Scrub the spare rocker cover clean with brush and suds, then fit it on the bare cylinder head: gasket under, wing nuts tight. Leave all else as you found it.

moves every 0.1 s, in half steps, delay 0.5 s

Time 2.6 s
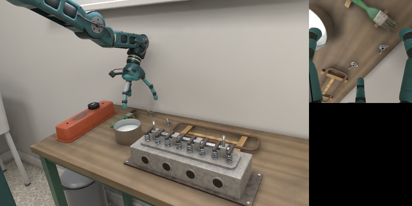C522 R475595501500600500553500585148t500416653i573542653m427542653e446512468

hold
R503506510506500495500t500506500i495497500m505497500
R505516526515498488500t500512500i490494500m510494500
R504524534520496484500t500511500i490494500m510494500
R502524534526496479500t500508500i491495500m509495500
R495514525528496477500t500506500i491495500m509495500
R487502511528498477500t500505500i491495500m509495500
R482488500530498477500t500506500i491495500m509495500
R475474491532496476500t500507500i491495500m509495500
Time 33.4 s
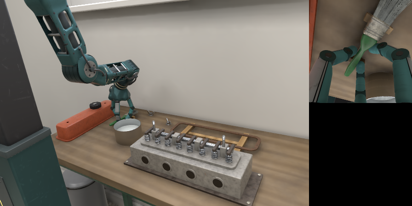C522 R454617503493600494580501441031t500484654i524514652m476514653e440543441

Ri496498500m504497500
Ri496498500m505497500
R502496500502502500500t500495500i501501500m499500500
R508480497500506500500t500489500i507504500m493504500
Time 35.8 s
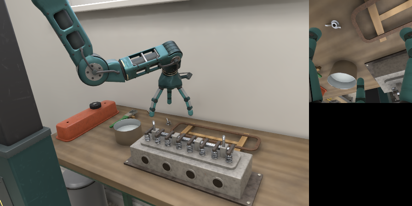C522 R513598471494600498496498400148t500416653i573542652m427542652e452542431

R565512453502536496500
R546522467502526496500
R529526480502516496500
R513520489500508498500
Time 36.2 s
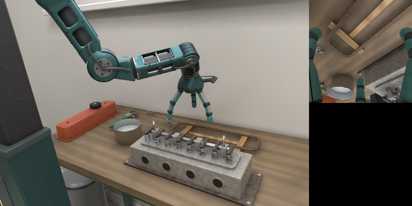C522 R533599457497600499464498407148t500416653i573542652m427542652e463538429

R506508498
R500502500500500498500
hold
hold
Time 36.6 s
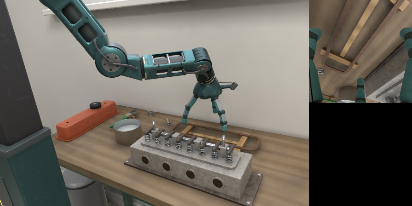C522 R544604449499600501446500416148t500416653i573542652m427542652e470535427

R498520502
R498542502498500500500
R500552502
R502554502
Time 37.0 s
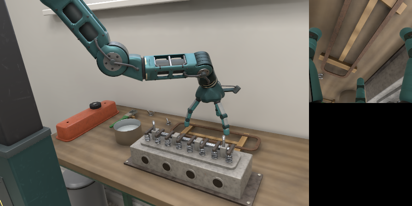C522 R545605448500600501445501417148t500416653i573542652m427542652e470534427

R502544502
R500532500
R498516498
hold
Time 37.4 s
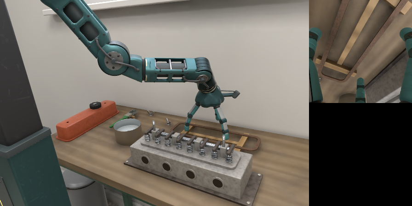C522 R544611449500600500445500417148t500416653i573542652m427542652e471534427

R500500500
hold
hold
Rt500503500i497498501m503498501
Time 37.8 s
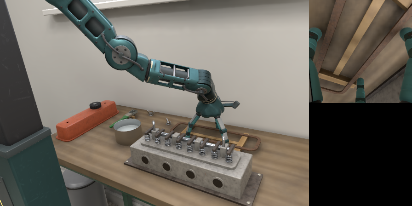C522 R544619449500600500445500417148t500416653i573542652m427542652e476531428

Rt500505500i495497501m505497501
Ri495497500m505497500
Rt500503500i496498500
Rt500503500i497498500m503498500
Ri496498500m504498500
Rt500500499m504498500
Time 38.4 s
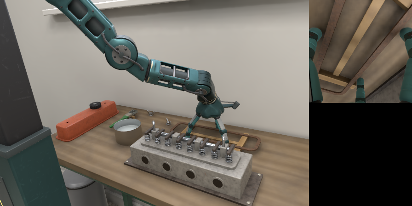C522 R545619449500600500445500417148t500417653i573542652m428542652e477530428

Rt500498500i501500500m504498500
Rt500505501i496498501m503498501
Rt500511502i489494502m508495502
Rt500515503i484491503m513492503
Rm513492502
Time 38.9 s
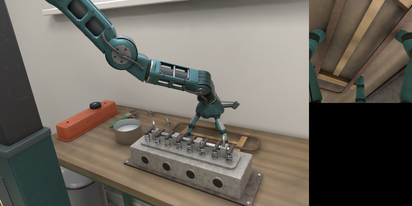C522 R544619449500600500445500417136t500422653i565538653m435537653e477530428

R500498500i489493502m511493502
R500490500t500513502i489494501m512493501
R500478500
R500462500
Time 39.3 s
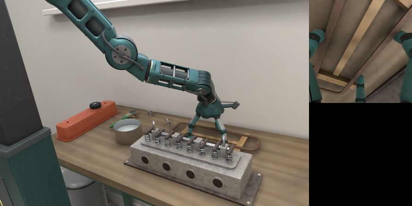C522 R544619449500600500445500417132t500423653i563536653m438536653e477530428

R498452500
R498454500
R498464500
R500480500
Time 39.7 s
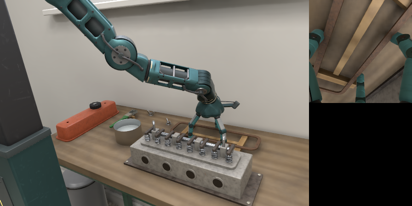C522 R545619449500600500445500417126t500421652i559534654m441534654e476531428

hold
hold
R500478496
R495454490
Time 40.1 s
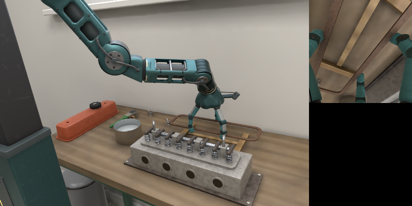C522 R544609449500600500445500417125t500420652i558533654m443533654e471534427

R482438471
R470428452
R461426439
R457432431500500502500
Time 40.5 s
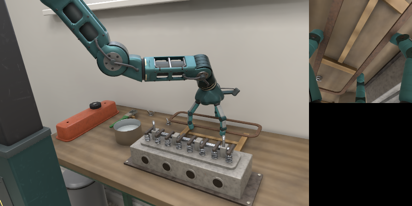C522 R544607449500600500445500417125t500420652i558533654m443533654e470534427

R453438427
R450444423
R448460420
R444478414
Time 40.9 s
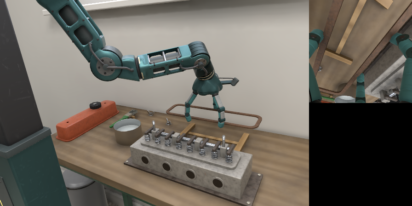C522 R541594443501600500445500417125t500420652i558533654m443533654e465537424

R442494414
R444506420
R458522443500500502500
R478530470
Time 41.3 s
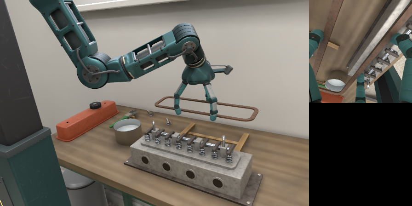C522 R529579425501600500445501417125t500420652i558533654m443533654e456541418

R493520488
hold
R500502500
hold
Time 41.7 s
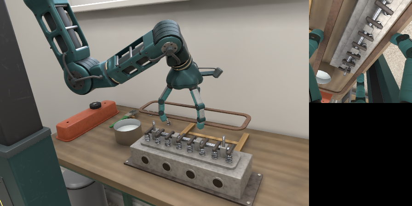C522 R517578407500600501444501417125t500420652i558533654m443533654e448543414

R498502500
R500514500
R500530500
R500546502
